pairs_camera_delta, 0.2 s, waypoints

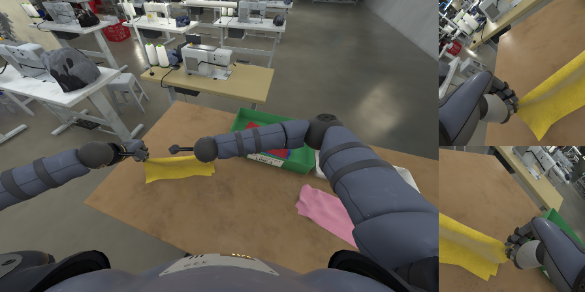R -52 40 632, 0 59 81, 0 -81 59, 0, tips 16 45 122, 22 57 126, 4 56 124, -13 51 122, -28 53 109. L -309 53 606, 0 59 81, 0 81 -59, 0, tips 16 -44 122, 20 -56 125, 4 -53 124, -13 -51 122, -27 -52 109. Base. Head 0 52. Camera 620, 0 -61 -79

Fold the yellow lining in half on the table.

R: position x=+0 y=-1 z=+1 rotation rx=+0.1 ry=+0.0 rz=+0.0 thumb thumb_x=+2 thumb_y=+12 thumb_z=-5 index index_x=-2 index_y=-12 index_z=-5 middle middle_x=+1 middle_y=-3 middle_z=-1 ring ring_x=+0 ring_y=+0 ring_z=+0 little little_x=+0 little_y=+0 little_z=+0 | L: position x=+0 y=+0 z=+1 rotation rx=+0.0 ry=+0.0 rz=+0.0 thumb thumb_x=+1 thumb_y=-14 thumb_z=-6 index index_x=+0 index_y=+11 index_z=-4 middle middle_x=+0 middle_y=+4 middle_z=-2 ring ring_x=+0 ring_y=+0 ring_z=+0 little little_x=+0 little_y=+0 little_z=+0
